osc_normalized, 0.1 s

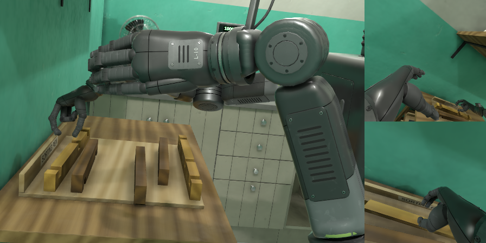R 688 -270 94, 4 28 -96, 99 -16 0, 33, tips 15 23 124, 23 71 125, 6 71 125, -10 40 66, -22 39 60. L 498 261 350, 34 -88 -33, -94 -34 -5, 96, tips 15 12 123, 21 -106 124, 4 -106 125, -13 -107 122, -28 -104 102. Base. Camera 489 832 406, -10 -97 -22, -99 8 11

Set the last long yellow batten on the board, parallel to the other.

[-0.018, 0.002, -0.008, 0.011, 0.071, 0.061, 0.30, 0.000, 0.000, 0.000, 0.000, 0.000, 0.000, 0.000, 0.000, 0.000, 0.000, 0.000, 0.000, 0.000, 0.000, 0.000, 0.000, 0.000, 0.000, 0.000, 0.000, 0.000, -1.00, 0.000, 0.000, 0.000, 0.000, 0.000, 0.000, 0.000, 0.000, 0.000, 0.000, 0.000, 0.000, 0.000, 0.000, 0.000, 0.000, 0.000, 0.000]
